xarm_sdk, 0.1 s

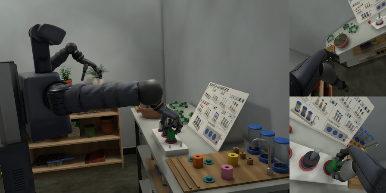R 557 -245 86, 0 1 -100, 79 -61 -1, 37, tips 15 18 125, 24 70 125, 6 70 126, -10 43 56, -22 41 51. L 404 378 313, 0 0 -100, -98 18 0, 96, tips 15 12 123, 21 -106 124, 4 -106 125, -13 -107 122, -28 -104 102. Base. Camera -161 -1179 502, 51 83 -20, 84 -53 -5
right.set_servo_cartesian([556.8, -245.4, 86.1, -179.7, -0.2, 52.7])
right.set_gripper_position(330)
right.move_thumb(14.7, 17.8, 124.6)
right.move_index(23.6, 69.9, 125.4)
right.move_middle(6.1, 70.1, 125.8)
right.move_ring(-10.0, 43.3, 55.7)
right.move_little(-21.7, 41.4, 50.9)
left.set_servo_cartesian([403.5, 378.3, 313.1, -180.0, 0.2, -100.2])
left.set_gripper_position(850)
left.move_thumb(15.1, 12.0, 123.1)
left.move_index(21.1, -105.7, 124.2)
left.move_middle(4.0, -106.2, 125.3)
left.move_ring(-12.5, -106.9, 121.5)
left.move_little(-28.1, -104.4, 102.2)
base.move(0.0, 0.0, 0.0)

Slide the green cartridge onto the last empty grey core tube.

right.set_servo_cartesian([556.6, -245.9, 96.2, -179.7, -0.2, 52.6])
right.set_gripper_position(416)
right.move_thumb(14.7, 10.8, 124.6)
right.move_index(23.7, 78.5, 125.4)
right.move_middle(6.1, 78.6, 125.8)
right.move_ring(-10.1, 42.4, 57.6)
right.move_little(-21.0, 40.6, 51.8)
